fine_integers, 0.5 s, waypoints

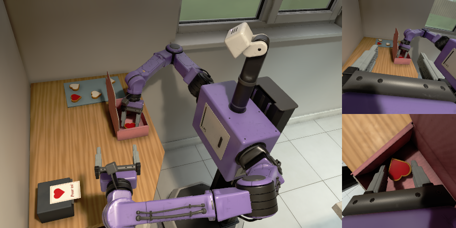R 404 -258 41, 21 37 -91, 86 -50 0, 56. L 543 94 314, -19 -98 -7, -98 19 0, 94. Base. Camera 648 608 971, -34 -65 -68, -92 37 11
40414,-25820,4122,-24871,-14299,-5493,5577,54282,9432,31374,11104,-13520,10375,9400,0,0,0

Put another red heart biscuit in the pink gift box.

40374,-25816,2216,-24877,-14305,-5490,5336,54238,9439,31397,11096,-13523,10379,9400,-5,0,-4
